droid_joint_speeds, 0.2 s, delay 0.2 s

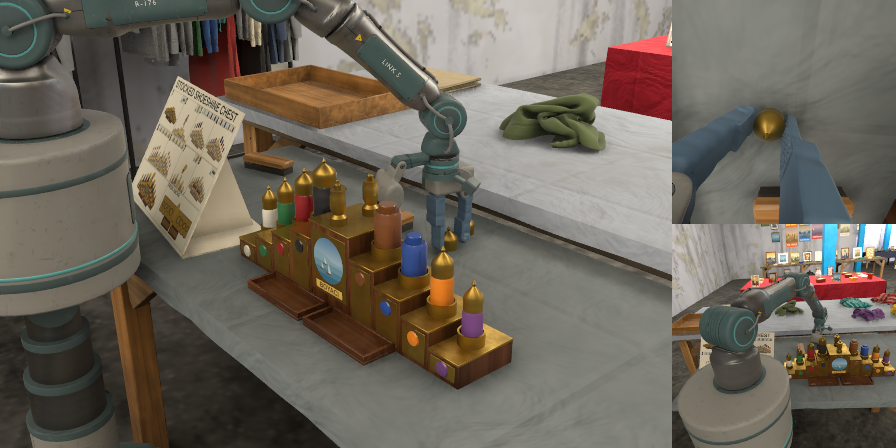R joints 18 79 55 0 46 -107, 702 -225 738, 1 -1 -100, -100 2 -1, 35. Torso joints 252. Base. Camera -52 -1373 1340, 39 84 -38, 90 -43 -3

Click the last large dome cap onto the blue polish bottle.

[0.00, -0.13, 0.11, 0.00, 0.02, 0.00, 1.00, 0.000, 0.000, 0.000, 0.00]
